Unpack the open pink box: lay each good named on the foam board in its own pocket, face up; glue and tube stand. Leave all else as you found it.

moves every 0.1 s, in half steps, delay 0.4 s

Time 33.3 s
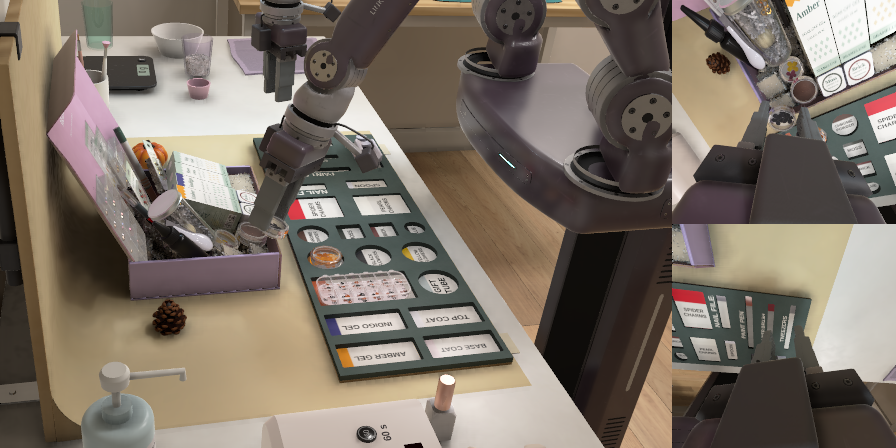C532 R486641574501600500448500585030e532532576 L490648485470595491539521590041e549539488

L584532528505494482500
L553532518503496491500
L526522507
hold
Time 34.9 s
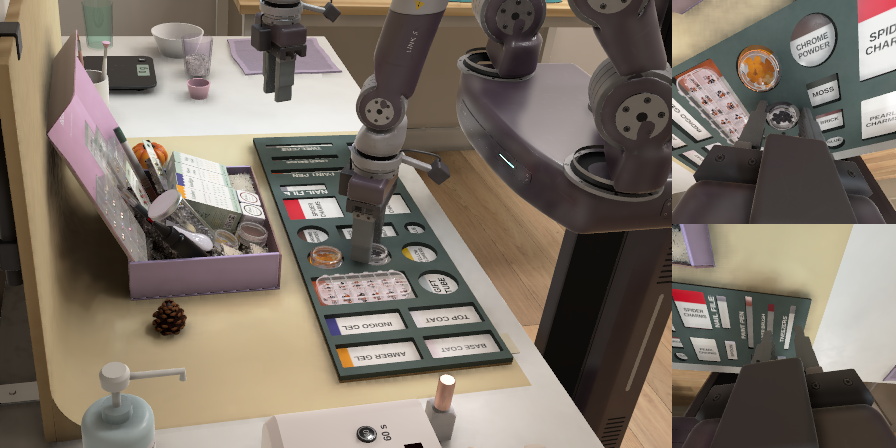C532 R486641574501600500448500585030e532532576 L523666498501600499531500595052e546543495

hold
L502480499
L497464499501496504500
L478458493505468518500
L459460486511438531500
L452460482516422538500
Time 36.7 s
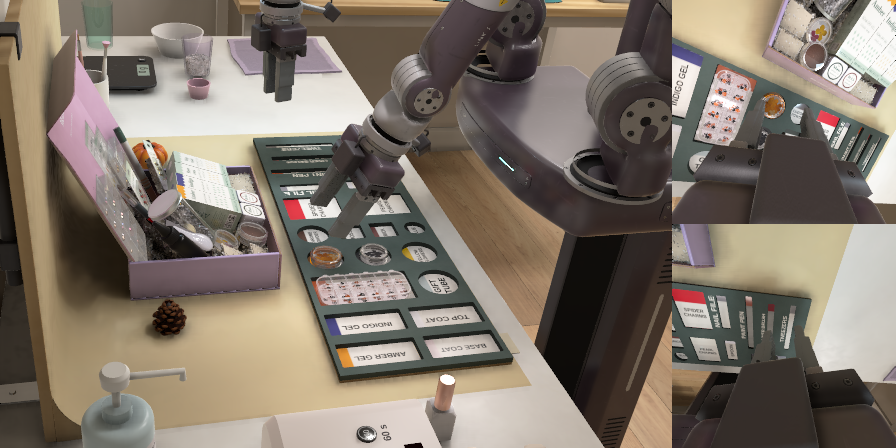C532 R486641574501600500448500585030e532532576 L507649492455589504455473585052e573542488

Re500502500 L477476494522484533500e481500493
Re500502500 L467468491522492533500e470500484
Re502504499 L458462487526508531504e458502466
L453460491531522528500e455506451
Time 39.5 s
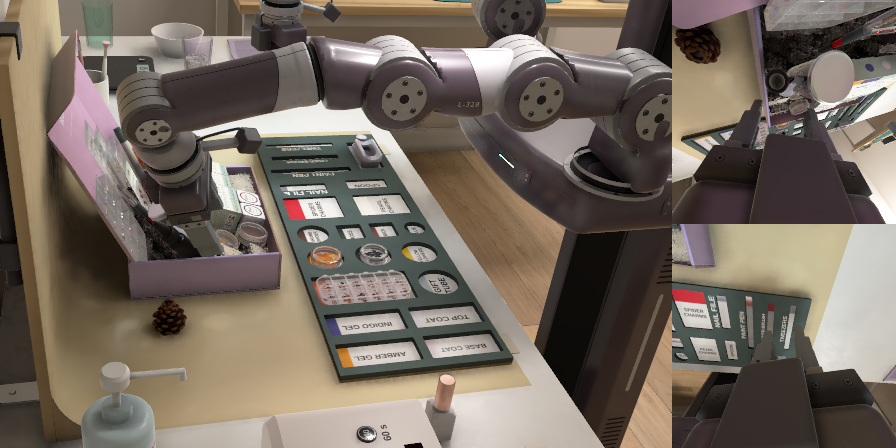C532 R486641574501600500448500585030e532531576 L470646475523589540490462592060e523588468

hold
L506498501
hold
hold
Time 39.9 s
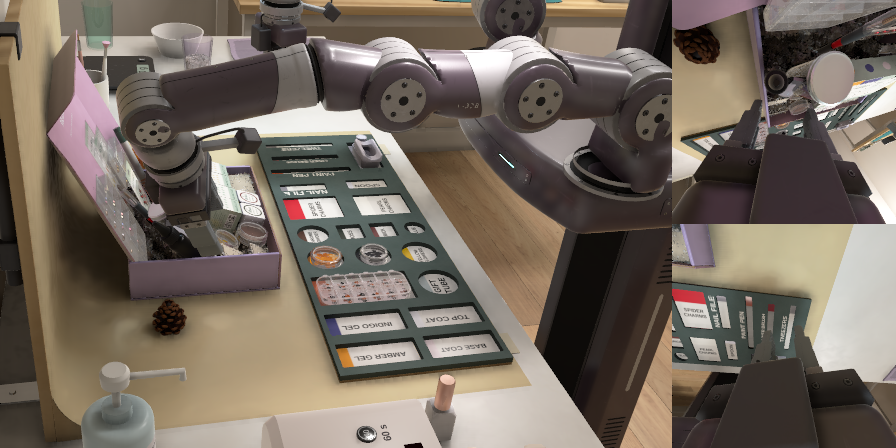C532 R486641574501600500448500585030e532531576 L470647475523589540490462592060e523589468

hold
L504500502500500500486
L506504501500500500473
L506506501
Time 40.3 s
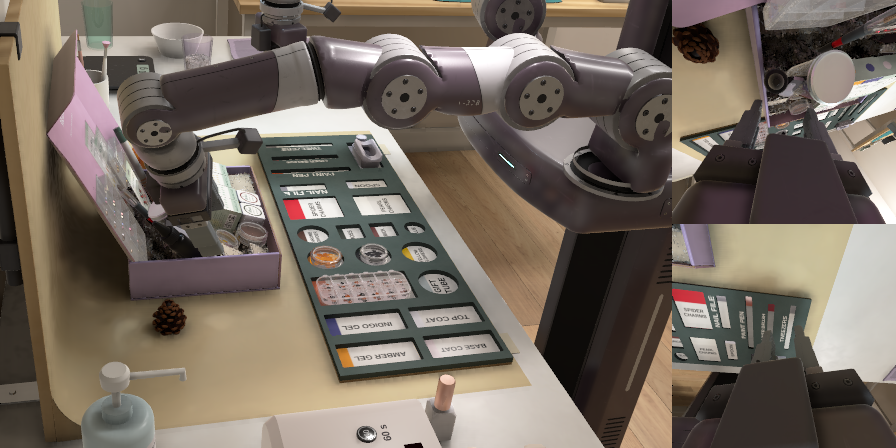C532 R486641574501600500448500585030e532531576 L470647475523589540490462592060e523588468

L506504501501500502487
L504506502
L504506502
L506512506
L508516509
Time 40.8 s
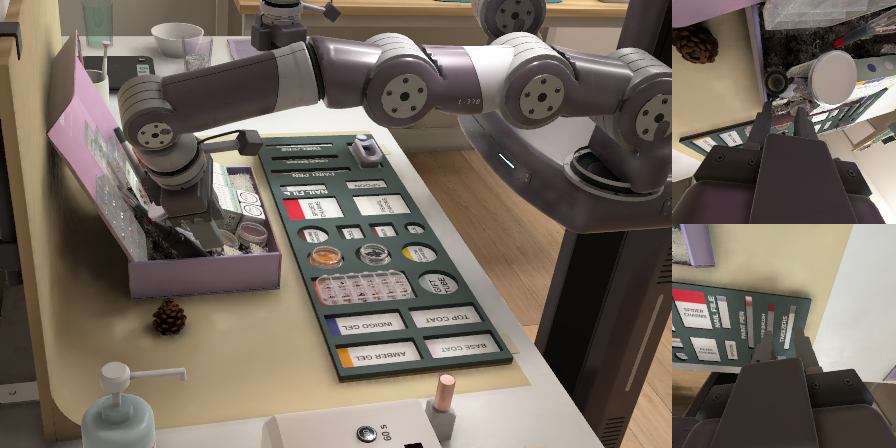C532 R486641574501600500448500585030e532531576 L471647475523589540490462592033e523587468

L511520509
L511520509498500501500
L507512507
L504502502
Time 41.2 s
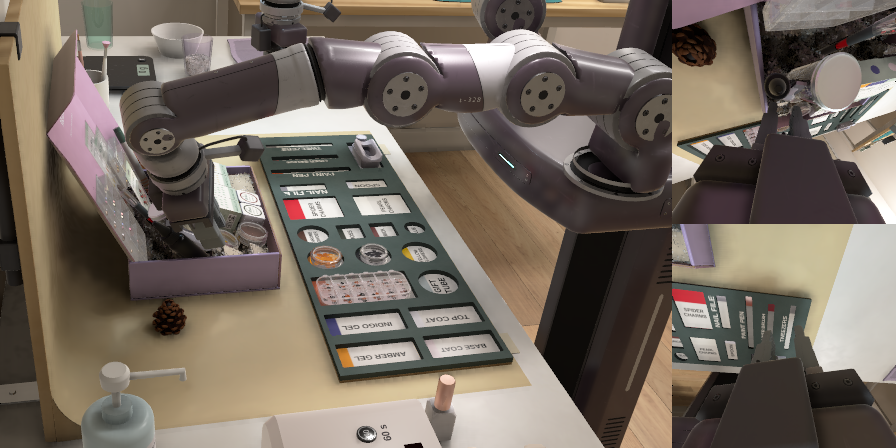C532 R486641574501600500448500585030e532531576 L471650476523589540490461592020e523587468

hold
hold
hold
hold
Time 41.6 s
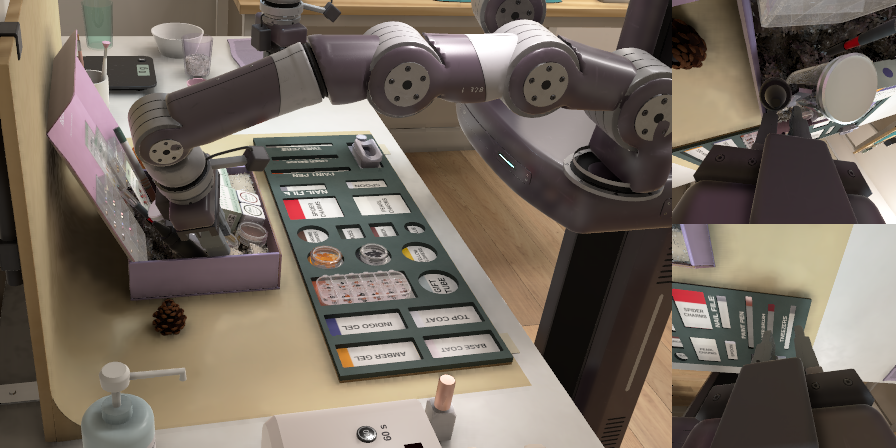C532 R486641574501600500448500585030e532531576 L472654478523589540490462592020e524584469

L500498500
hold
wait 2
L504500499
L506504501502500499497
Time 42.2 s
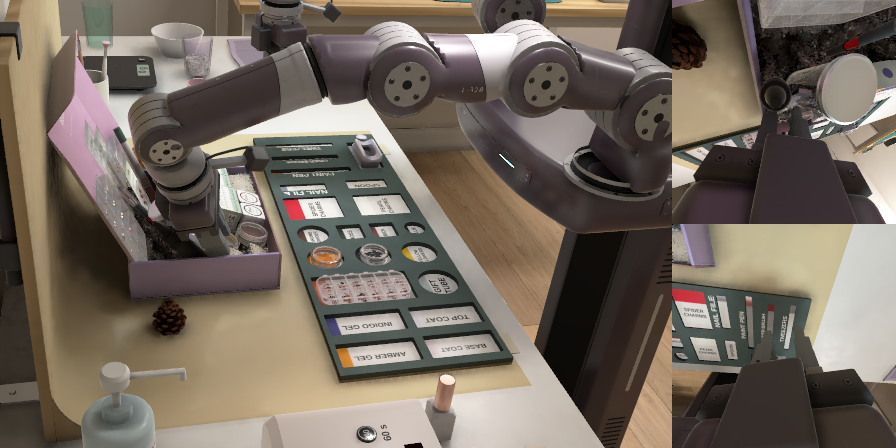C532 R486641574501600500448500585030e532531576 L472654478523589540490462592020e524585469

hold
hold
L503498501500500500497
hold
hold
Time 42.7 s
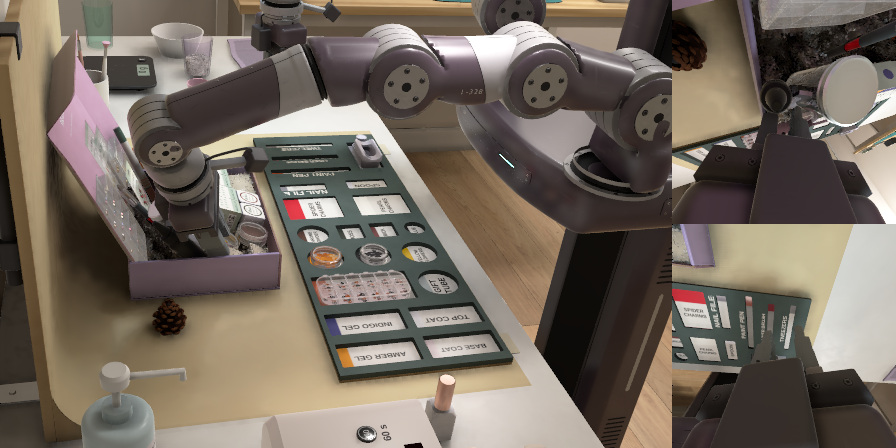C532 R486641574501600500448500585030e532531576 L472654478523589540490462592020e524585469

hold
L507494500
L509488499
L513482498
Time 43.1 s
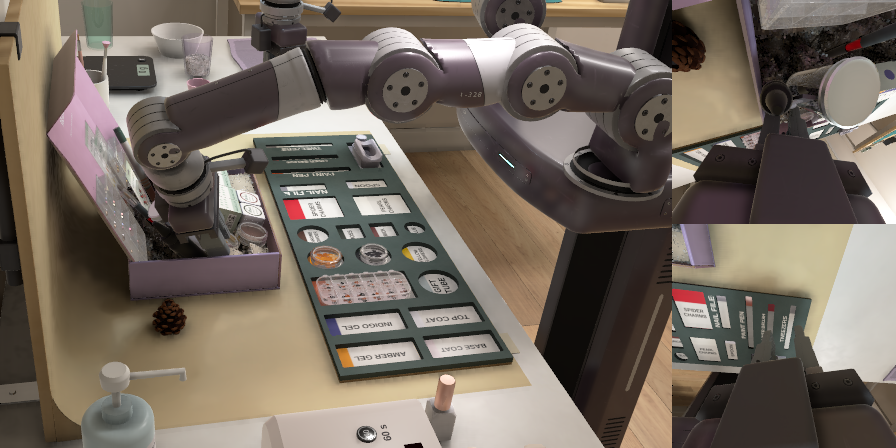C532 R486641574501600500448500585030e532531576 L472655478523589540490461592016e523586469

L517476496
L518474495
L518476495
L513484498500500500500
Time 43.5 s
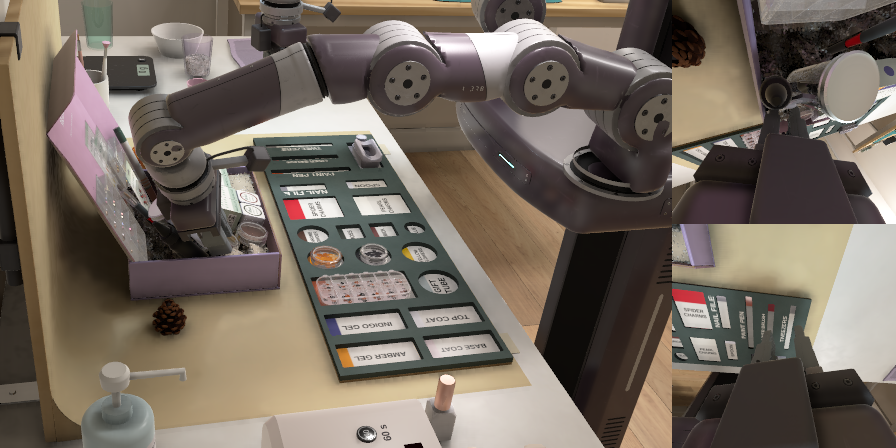C532 R486641574501600500448500585030e532531576 L473653478523589540490461592016e524584469

hold
hold
hold
L548498507502498484500
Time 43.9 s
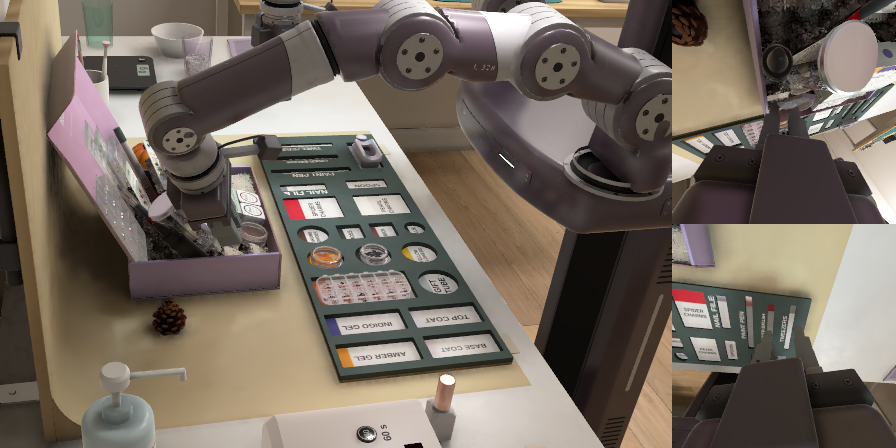C532 R486641574501600500448500585030e532531576 L476649477523589540490461592016e526576469

L594500514503496469500
L619500519505494461500
L625500522504494459500
L625500522504496459500
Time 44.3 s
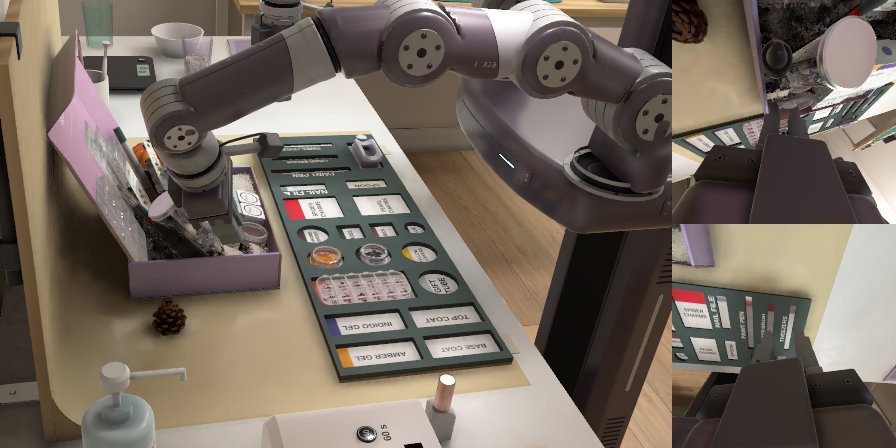C532 R486641574501600500448500585030e532531576 L477649477524588540490461592016e526575469

L624500523504496459500
L614502522504496463500
L600504520503498469500
L575506515502498477500
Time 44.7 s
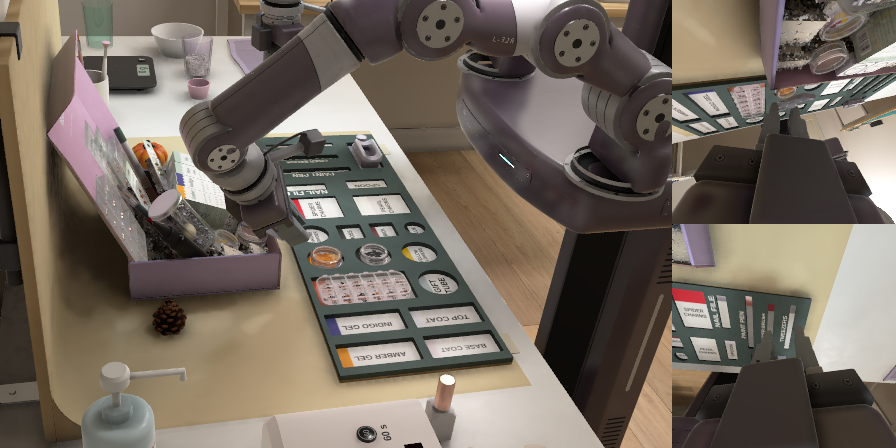C532 R486641574501600500448500585030e532531576 L501649481545578545475463590016e530567469

L549508513501492487500
L527514518503472498497
L510516522504454507500
L501508516502466506500
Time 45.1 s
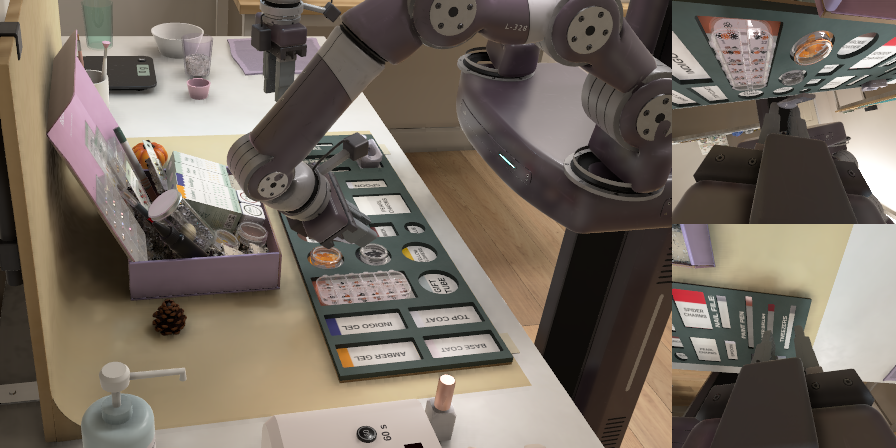C532 R486641574501600500448500585030e532531576 L523651486560564548465468588016e533563469

L501500504499486503500
hold
hold
hold
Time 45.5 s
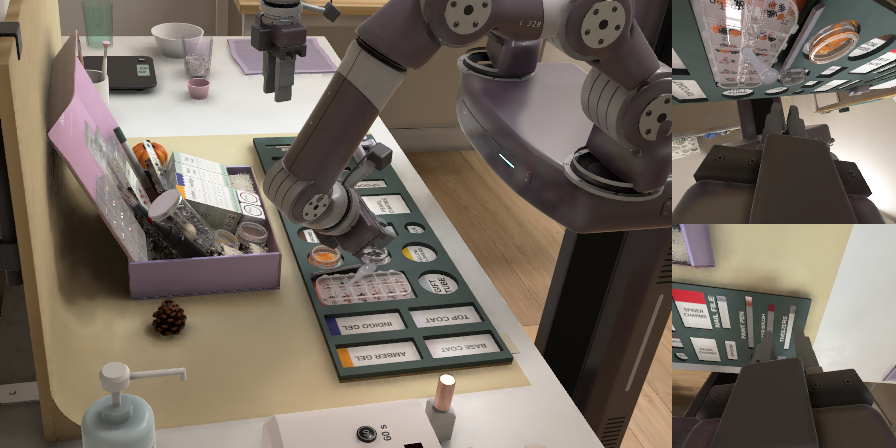C532 R486641574501600500448500585030e532531576 L528654490549562562446466577012e536562467

hold
hold
L497500499503498519500
L492502498506494537500
